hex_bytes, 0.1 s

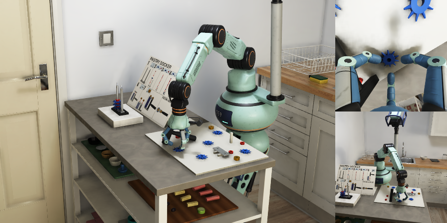R 55 826 1889, 0 100 0, -67 0 -74, 47, tips 0 -32 133, 27 15 133, -27 15 132. Base. Camera 1717, 0 33 94, 100 -1 0

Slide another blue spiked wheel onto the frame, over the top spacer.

7FF801808800800800AAC800800800800800800800800800800800800
